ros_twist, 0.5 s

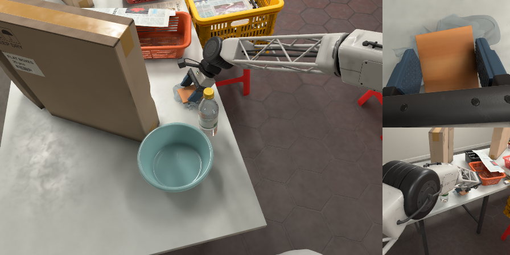R 1202 -206 783, 41 49 -77, 77 -64 0, 69. Camera 831 368 1597, 30 -45 -84, -87 -49 -4

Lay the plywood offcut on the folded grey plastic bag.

twist: {linear: {x: 0.000, y: 0.002, z: -0.025}, angular: {x: 0.00, y: 0.00, z: 0.00}}
gripper: {position: 0.059}
